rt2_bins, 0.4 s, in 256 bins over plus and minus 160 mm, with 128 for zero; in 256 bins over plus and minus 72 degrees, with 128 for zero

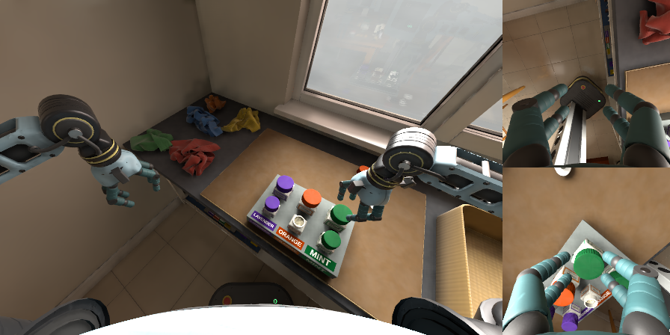R 342 -285 142, 0 0 -100, -100 -7 0, 44, tips 19 -30 131, 19 30 131, -19 30 131, -19 -30 131. L 364 296 193, 0 0 -100, 68 -73 1, 51, tips 19 34 131, 19 -34 131, -19 -34 131, -19 34 131. Base. Head 0 51. Camera 129 0 580, 63 0 -78, 0 -100 0

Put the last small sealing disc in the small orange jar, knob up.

0 151 69 103 128 128 128 179 128 131 128 128 123 128 128 124 128 128 132 128 128 128 128 128 128 128 137 128 128 128 128 128 128 128 128 128 128 128 128 128 128 128 128 128
